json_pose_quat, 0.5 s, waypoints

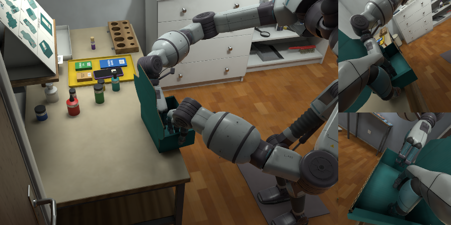R 762 -65 823, 0 0 -100, 5 100 0, 55, tips 21 18 153, 29 93 154, 5 95 154. L 720 80 871, 0 0 -100, -12 99 0, 36, tips 21 -30 153, 30 -86 155, 6 -86 154. Base. Camera 1041 1092 1913, -20 -73 -66, -97 25 2
{"right": {"position": [0.762, -0.065, 0.823], "rotation": [0.001, 0.025, 1.000, -0.001], "gripper": 0.055, "thumb": [0.021, 0.018, 0.153], "index": [0.029, 0.093, 0.154], "middle": [0.005, 0.095, 0.154]}, "left": {"position": [0.720, 0.080, 0.871], "rotation": [0.002, -0.060, 0.998, 0.000], "gripper": 0.036, "thumb": [0.021, -0.030, 0.153], "index": [0.030, -0.086, 0.155], "middle": [0.006, -0.086, 0.154]}, "base": [0.000, 0.000, 0.000]}

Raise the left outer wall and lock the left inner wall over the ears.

{"right": {"position": [0.761, -0.066, 0.807], "rotation": [-0.001, 0.024, 1.000, -0.001], "gripper": 0.052, "thumb": [0.022, 0.023, 0.153], "index": [0.030, 0.094, 0.155], "middle": [0.005, 0.094, 0.154]}, "left": {"position": [0.722, 0.107, 0.904], "rotation": [0.000, -0.060, 0.998, 0.001], "index": [0.030, -0.087, 0.155]}}
